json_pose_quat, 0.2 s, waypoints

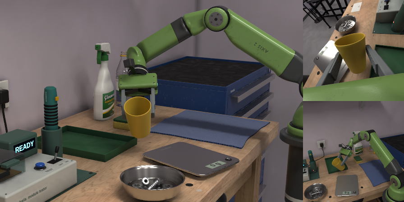R 419 258 999, -41 71 -57, 89 45 -7, 67. Camera -223 1440 1359, 44 -87 -23, -89 -46 2
{"arm": {"position": [0.419, 0.258, 0.999], "rotation": [0.408, -0.479, -0.747, -0.214], "gripper": 0.067}}

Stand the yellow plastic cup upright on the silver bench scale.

{"arm": {"position": [0.378, 0.254, 1.000], "rotation": [0.502, -0.413, -0.718, -0.249], "gripper": 0.057}}
